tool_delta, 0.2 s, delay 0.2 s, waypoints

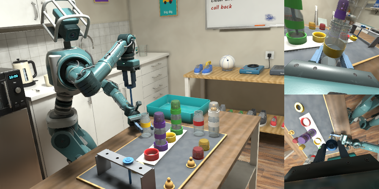R -83 311 1216, 1 100 0, -76 1 65, 37. L -22 565 1253, 44 19 -88, -89 -1 -45, 51. Base. Camera 1421, -2 29 96, 100 8 0

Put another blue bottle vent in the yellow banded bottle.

R486497502500500497498 L500500500500500500496 B500500500
